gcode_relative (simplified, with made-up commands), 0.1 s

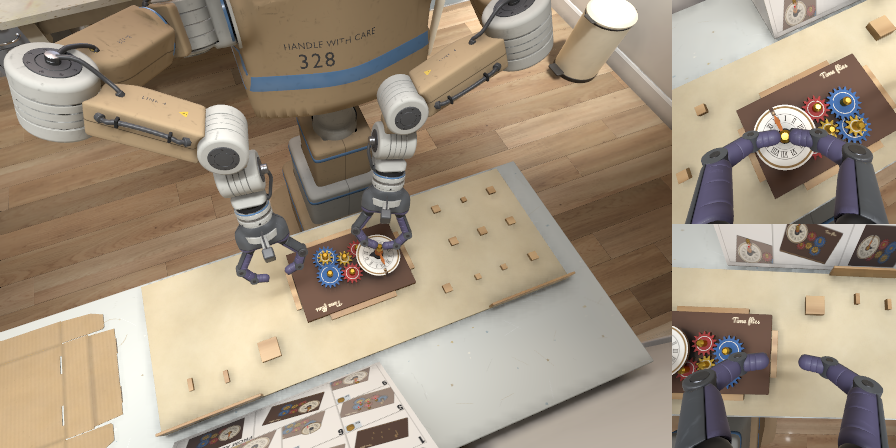R 440 -268 947, 44 0 -90, 0 -100 0, 30, tips 0 -24 130, 0 23 130. L 441 -53 915, 47 -22 -86, -42 -91 0, 8, tips 0 13 131, 0 -11 131. Base. Camera 704 -230 1651, -42 13 -90, 34 94 -2

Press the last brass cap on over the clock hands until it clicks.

T1 G91 G1 X0.0 Y0.0 Z0.0 A0.0 B0.0 C0.0 S30.3
T2 G91 G1 X-0.3 Y-0.1 Z-2.1 A0.0 B0.0 C0.0 S0.0
